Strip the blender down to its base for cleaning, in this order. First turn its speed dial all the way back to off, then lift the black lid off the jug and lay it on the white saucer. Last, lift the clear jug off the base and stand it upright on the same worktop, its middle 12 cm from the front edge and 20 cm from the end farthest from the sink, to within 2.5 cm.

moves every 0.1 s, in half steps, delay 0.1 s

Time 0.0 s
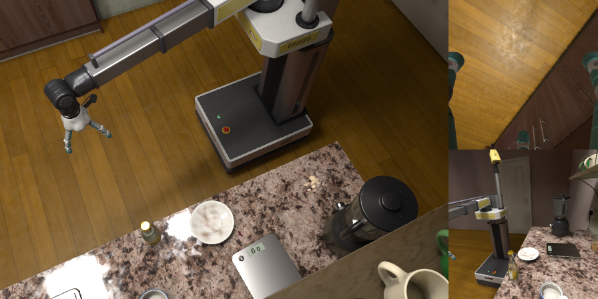C565 R386800405500600500543500410142t500418647i571541647m429541647e405738420

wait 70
R523500484496500501500t500503500i498499500m502499500
R547500466490500500500t500506500i495497500m505497500
R574498449486500501500t500509500i492495500m508495500
R589496439481502501500t500511500i491495500m509495500
R603494431477502499500t500510500i491495500m509495500
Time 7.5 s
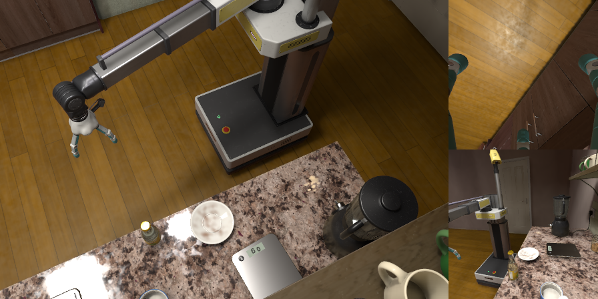C565 R395800399500600494543495410136t500424647i566538647m434538647e414738418

R612492429476502498500t500507500i491495500m509495500
R617490430475504496500t500505500i491495500m509495500
R619488432475504496500t500505500i491495500m509495500
R621486435475504493500t500506500i491495500m509495500
R622482440474504491500t500507500i491495500m509495500
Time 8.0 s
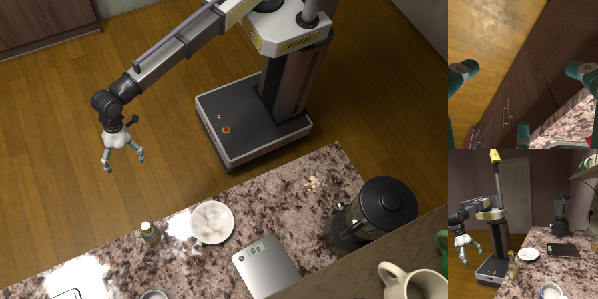C565 R425797379501596473540475412107t500436647i552530647m448530647e441738414

R622480444476504490500t500508500i491494500m509494500
R623478448475504489500t500508500i490494500m510494500
R624476450476504488500t500508500i490494500m510494500
R625474454475504486500t500508500i490495500m510495500
R627470458476506483500t500508500i495498500m505498500
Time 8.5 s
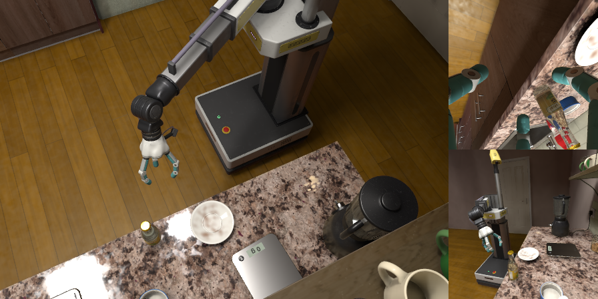C565 R458792363507587452533453418079t500447647i539522647m461522647e468738413

R628468462477506482500t500509500i496498500m504498500
R629466467476506480500t500510500
R627464471478506479500t500505500
R627462475478506476500i499499499
R627458478479506474500t500503500
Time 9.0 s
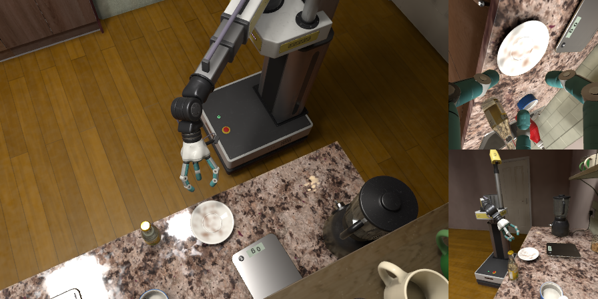C565 R493783353517573434518432429061t500460647i533519647m467519647e493738416

R628456482480506472500
R628454487481506470500
R629454491482506468500
R628452497483506466500
R627448502483506463500
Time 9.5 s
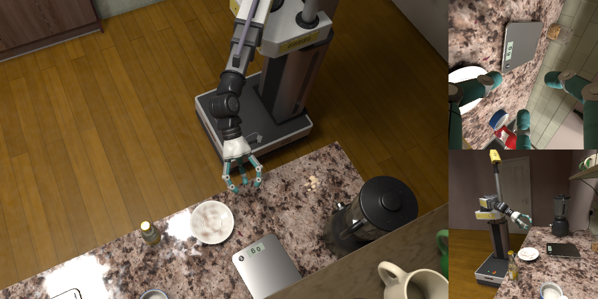C565 R528772347529554421495419442058t500463647i532518646m468519647e517738420

R627448505485508462500
R625448509487508458500
R625446513489506454500
R625446516492506451500
R623446520494506450500
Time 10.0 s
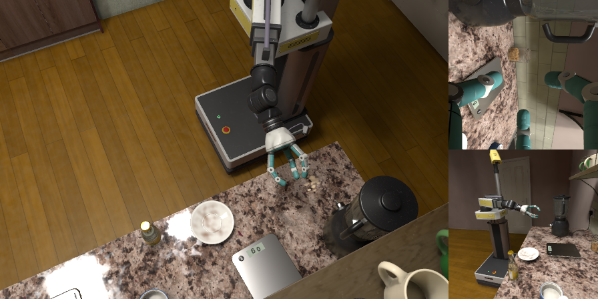C565 R562757349538531413460421454058t500463647i532518646m468519647e541738427

R617450522495506449500
R604456524499506451500
R581468520501504460500
R558478515502502472500
R530486508501502484500
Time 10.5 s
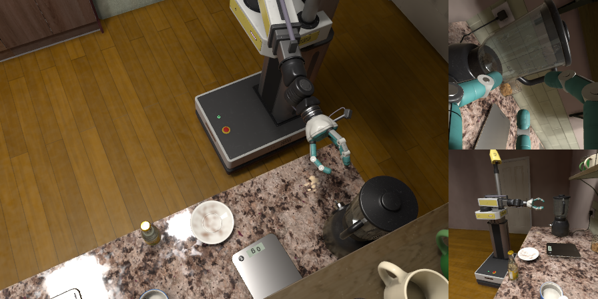C565 R591745354542512410427445459058t500463647i532518646m468519647e562738434

hold
R500498500
R500500500500498500500
R500500500
hold
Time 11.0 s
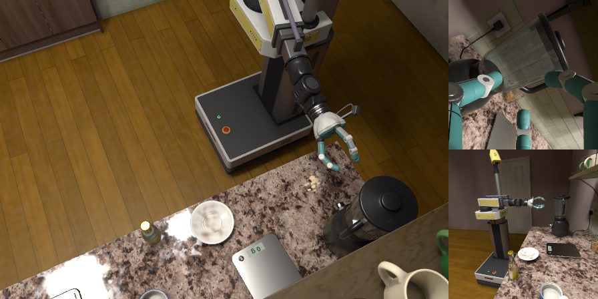C565 R595744355542509410423450459058t500463647i532518646m468519647e566738435

hold
hold
R500506500e501506502
R500516500e501516502
R500528500e501528502
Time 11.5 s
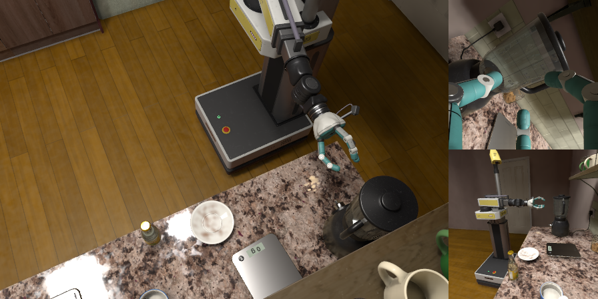C565 R595744355542509410423450459058t500463647i532518646m468519647e565739435

R500538500e500538500
R500546500e500542500
R500556500e500544500
R498558501e500544500
R498554501e500544500
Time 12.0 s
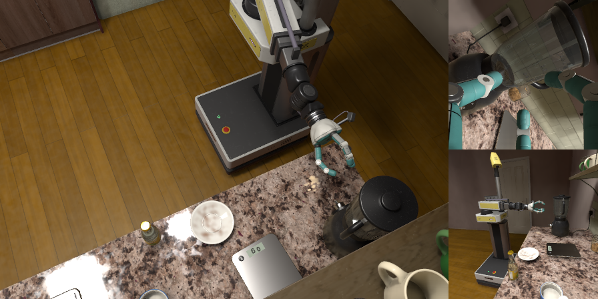C565 R595755355542510410424450459058t500463647i532518646m468519647e565749435

R500550500e500544500
R500548500e502544499
R500550500e500544500
R500550500e500544500
R500548500e500544500
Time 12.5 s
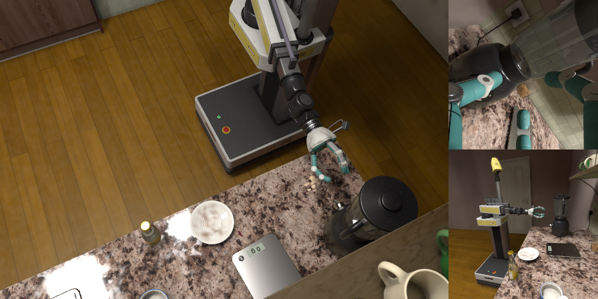C565 R595768355542511410424450458058t500463647i532518646m468519647e565761435

R500548500e501544502
R500550500e501544502
R500550500e500544500
R500550500e500544500
R498550501e500544500
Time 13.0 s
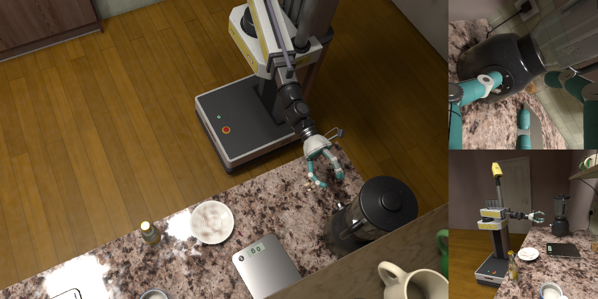C565 R595780355542511410424450458058t500463647i532518646m468519647e565774435

R498548501e501544502
R500548500e501544502
R500544500e500544500
R500536500e501544502
R500524500e501530502
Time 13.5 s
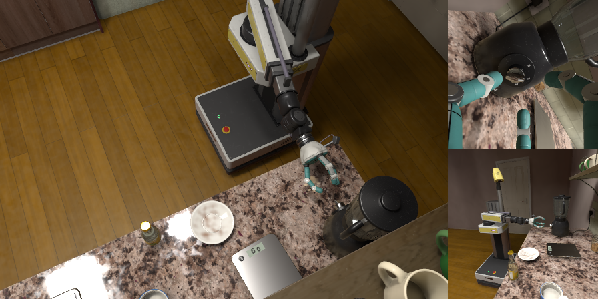C565 R595792355542510410424450459058t500463647i532518646m468519647e565786435

R500512500e500514500
hold
hold
hold
hold
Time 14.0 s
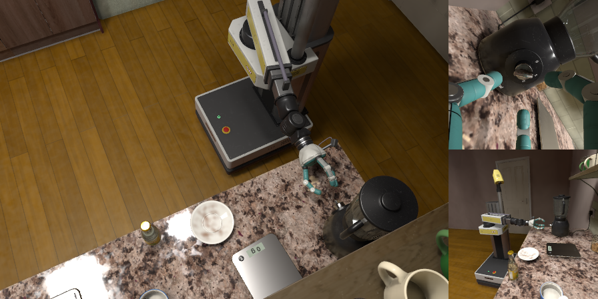C565 R595796355542509410423450459058t500463647i532518646m468519647e565790435

hold
hold
hold
hold
hold
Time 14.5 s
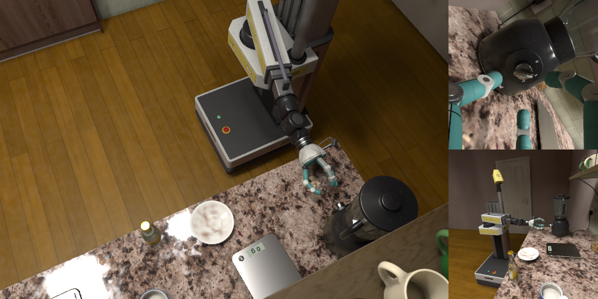C565 R595796355542509410423450459058t500463647i532518646m468519647e565790435

hold
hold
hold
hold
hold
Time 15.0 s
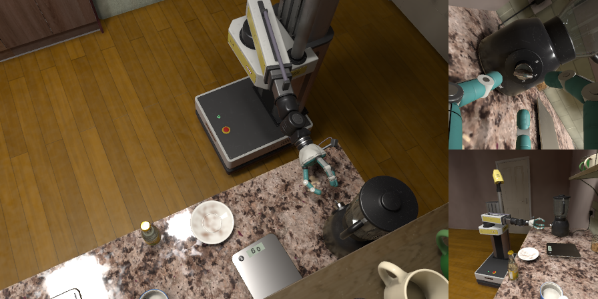C565 R595796355542509410423450459058t500463647i532518646m468519647e565790435

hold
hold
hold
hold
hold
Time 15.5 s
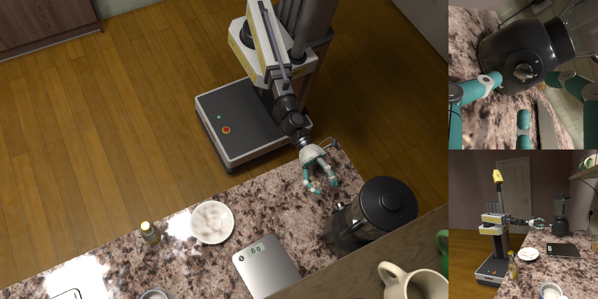C565 R595796355542509410423450459058t500463647i532518646m468519647e565790435

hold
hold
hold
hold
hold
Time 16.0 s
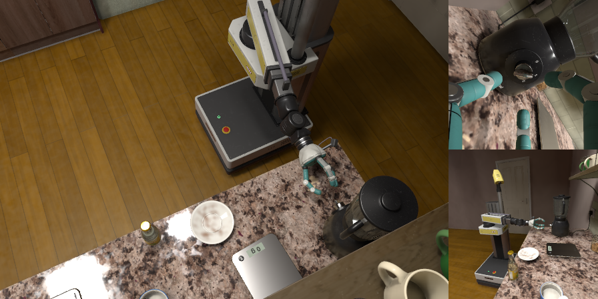C565 R595796355542509410423450459058t500463647i532518646m468519647e565790435

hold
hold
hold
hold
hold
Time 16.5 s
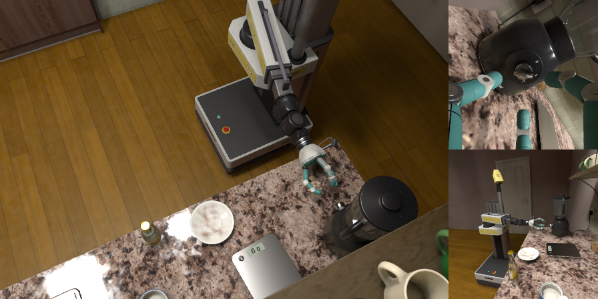C565 R595796355542509410423450459058t500463647i532518646m468519647e565790435

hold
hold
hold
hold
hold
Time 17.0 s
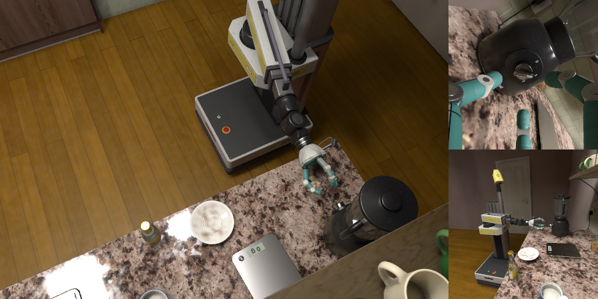C565 R595796355542509410423450459058t500463647i532518646m468519647e565790435

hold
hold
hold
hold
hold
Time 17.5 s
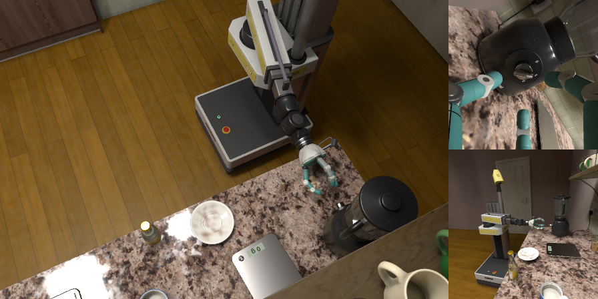C565 R595796355542509410423450459058t500463647i532518646m468519647e565790435

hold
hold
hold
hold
R505502486t500504499i498499500m503498499
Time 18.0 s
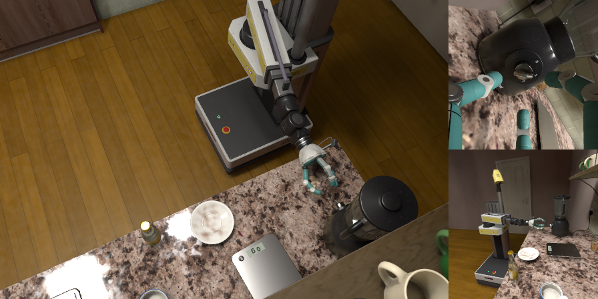C565 R595796355542509410423450459058t500463647i532518646m468519647e565790435

R512504472501500502500t500506499i496498500m505497499
R518506457503500500500t500505500
R523506449503500500500i496498500
R521506450503500500500t500505499i494496499m506496499
R518504460t500501500i500500501m500500501
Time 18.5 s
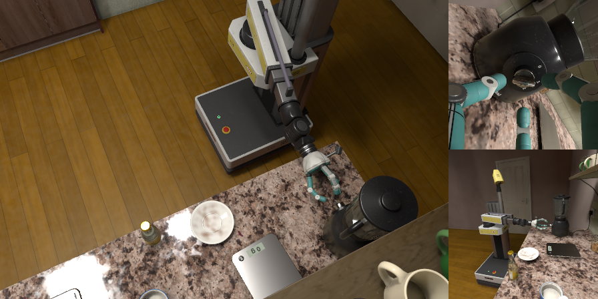C565 R599797346542511410424450458048t500469647i528517646m472516646e569790426

R513502471501500502500i500500501m500500501
R510502480t500498501
R505502489
R500500497t500499500
hold
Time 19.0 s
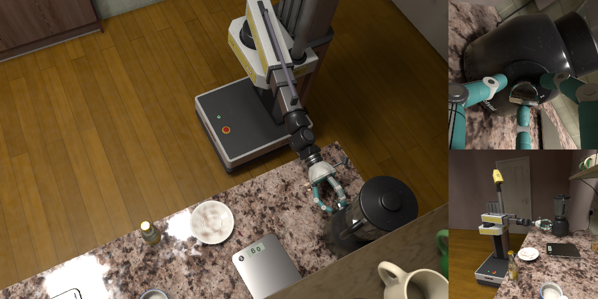C565 R602798339542512410424450458046t500469647i527516647m473516647e572790419

hold
hold
hold
hold
hold
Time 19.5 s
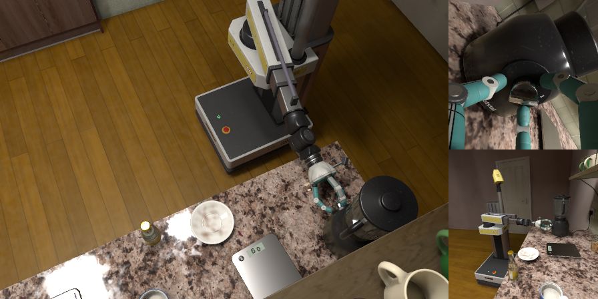C565 R602798339542512410424450458046t500469647i527516647m473516647e572790419

Rt500504500i496498500m504498500
Rt500507500i493496500m507496500
Rt500510500i491495500m510494500
Rt500511500i490494500m510494500
Rt500505498i492495497m508495497
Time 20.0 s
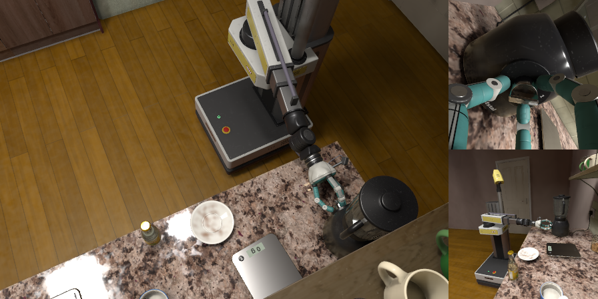C565 R602798339542512410424450458034t500475647i522513647m478513647e572790419

Rt500511494i483490490m514492491
Rt500515491i478487486m518489487
Rm517490489
R500500503499500506500t500517491i476486485m520489487
R498500501493498515500t500519490i474484483m523488485
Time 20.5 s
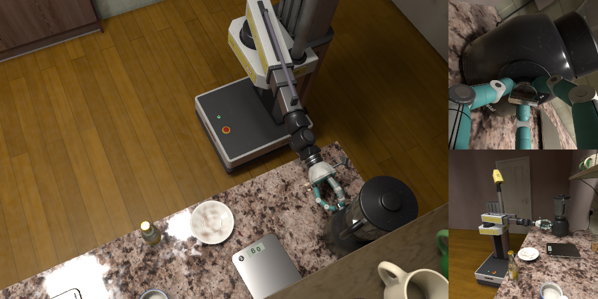C565 R602798339542512410424450458026t500479646i520512646m483509645e572790419

R500500500487496529500t500520490i473483482m524487484
R498502501480494541500
R500502503478494548500t500517491i477484485m522490487
R500502503477494551500t500514493i481485488m518492490
R500502503477494551500t500516492i478484486m521490488
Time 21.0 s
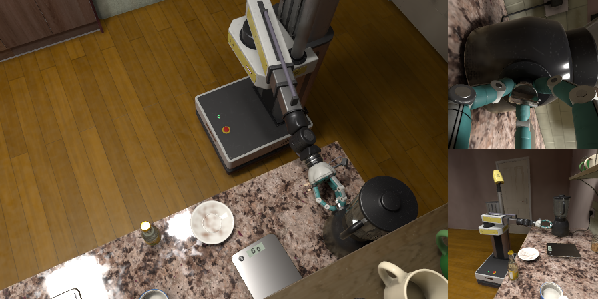C565 R602798339542512410444426464026t500479645i519513646m483509645e572790418

R500502503476492549500t500518491i475482483m523488485
R500502503480492544500t500519490i473481481m524487484
R500502503486494535500
R500502503489496523500
R500502503495498511500i474479482
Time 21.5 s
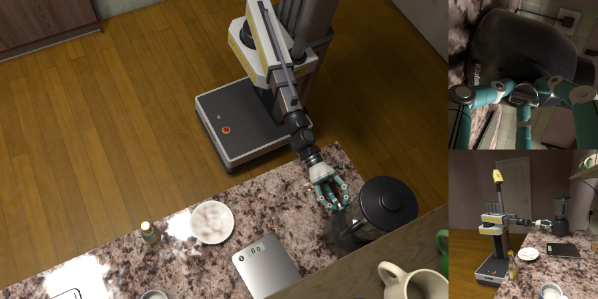C565 R602798339542512410480404478026t500480645i519513646m483510645e572790418

hold
Ri476478482m526489485
hold
Rt500509496i487489493m514494494
Rt500499500i499500500m500499500
Ri501500500m499500500
Rt500499500
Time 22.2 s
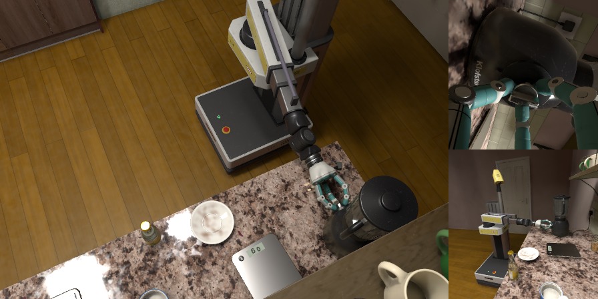C565 R602798339542512410485403480028t500479645i519515647m481509646e572790419

R500500500i500499500
Rt500499500i500499500m500500499
Rt500495500i504501499m496502500
Rt500492500i507501499m492505500
Rt500493501i508500499m493505501
R500500500t500495501i504499500
Rm499502501
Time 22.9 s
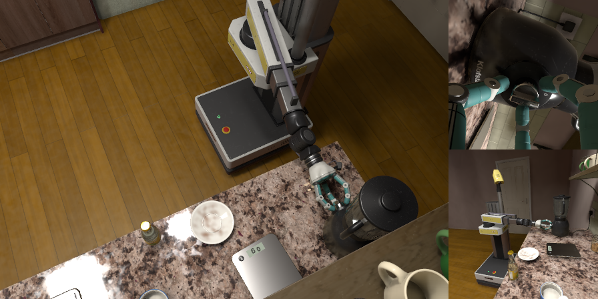C565 R602798339542512410485403480042t500472646i525517646m474514646e572790419

Ri500499501
R497500507
R491498519
R485496531503502490500
R482496537510504476500
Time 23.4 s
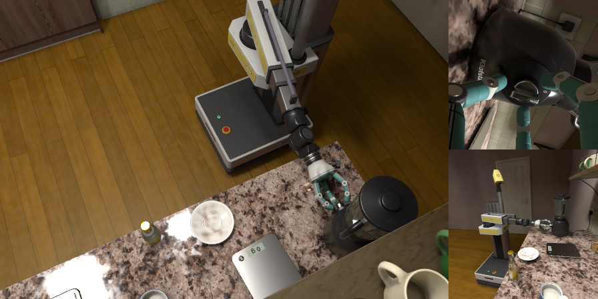C565 R601798341542512410484403480046t500469646i527515647m473515647e571790420

R482496537516506461500
R485496533521506453500
R488496528521506450500
R491496526521504448500
R492496523521504450500
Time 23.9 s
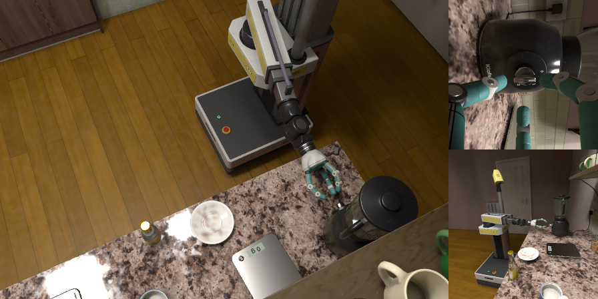C565 R597797350542510410448421467045t500469646i527515647m473515647e567790430

R491496519519504454500
R493496515516504464500
R495496511511504475500
R497498507507502485500
R500498503503500493500
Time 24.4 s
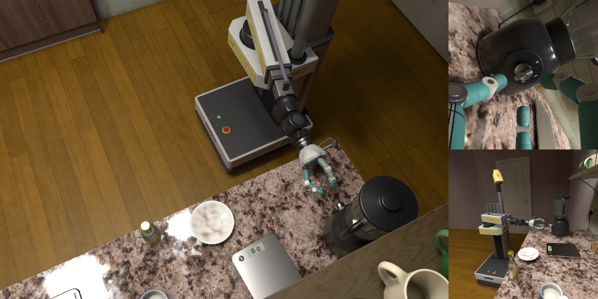C565 R595796354542509410424449460045t500469646i527515647m473515647e566790434

hold
hold
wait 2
R498494501
R498486501e500486500
R500480500e500480500
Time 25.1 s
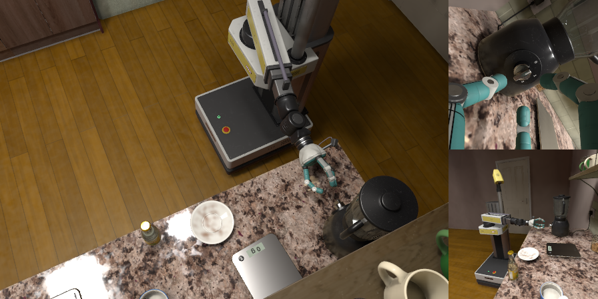C565 R595795355542509410423450459045t500469646i527515647m473515647e565790435

R500474500e502474499
R500468500e500468500
R500460500e500462500
R500454500e500458500
R500448500e500456500
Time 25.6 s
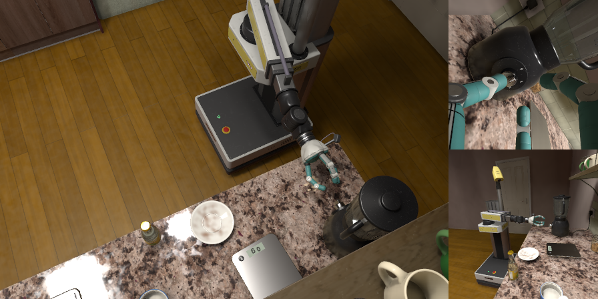C565 R595786355542509410423450459045t500469646i527515647m473515647e565782435

R500444500e500456500
R500444500e500456500
R500448500e500456500
R500448500e500456500
R500450500e500456500
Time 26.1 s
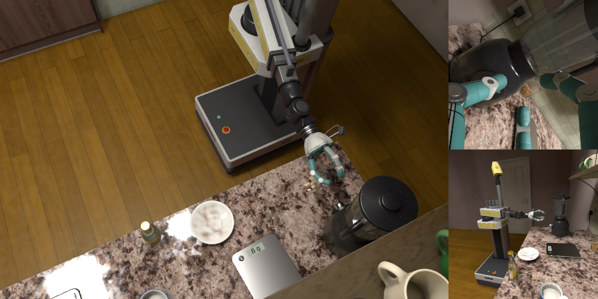C565 R595773355542507410423450460045t500469646i527515647m473515647e565770435

R498448501e501456502
R498450501e501456502
R500450500e500456500
R500450500e500456500
R500450500e500456500
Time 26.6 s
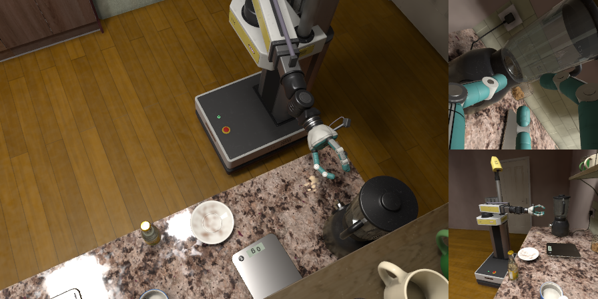C565 R595760355542507410423450460045t500469646i527515647m473515647e565757435

R500450500e501456502
R500448500e501456502
R500450500e501456502
R500450500e501456502
R500450500e501456502
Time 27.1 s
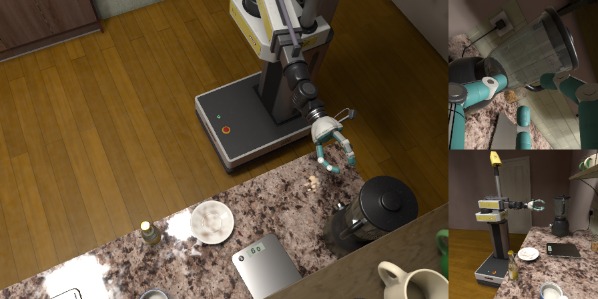C565 R595748355542507410423450460045t500469646i527515647m473515647e565745435

R500448500e501456502
R498448501e501456502
R498452501e501456502
R500452500e501456502
R500450500e500456500
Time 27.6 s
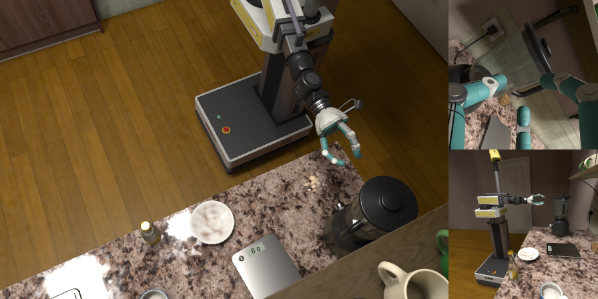C565 R595735355542507410423450460045t500469646i527515647m473515647e565732435

R501450502e501456502
R501448502e501456502
R500450500e500456500
R500450500e500456500
R500452500e500456500
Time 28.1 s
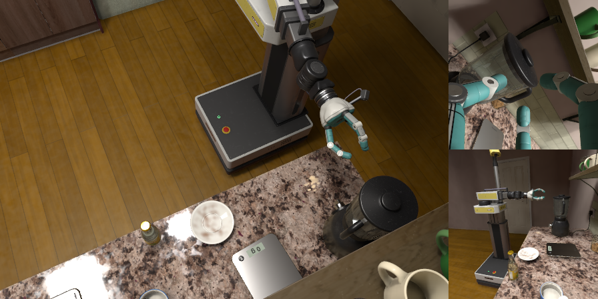C565 R595723355542507410423450460045t500469646i527515647m473515647e565720435

R500448500e500456500
R500450500e500456500
R498450501e500456500
R498450501e500456500
R500450500e500456500
